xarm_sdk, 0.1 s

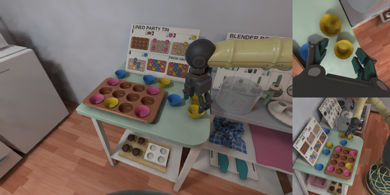R 576 -132 877, 15 -20 -97, -82 -58 -1, 80. Head 9 41. Camera 133 12 1265, 74 12 -66, 16 -99 0
arm.set_servo_cartesian([575.7, -132.3, 876.9, -179.6, -14.5, -55.0])
arm.set_gripper_position(609)
head.move(9.3, 41.3)

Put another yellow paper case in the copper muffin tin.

arm.set_servo_cartesian([576.6, -148.9, 871.7, -179.9, -14.9, -55.0])
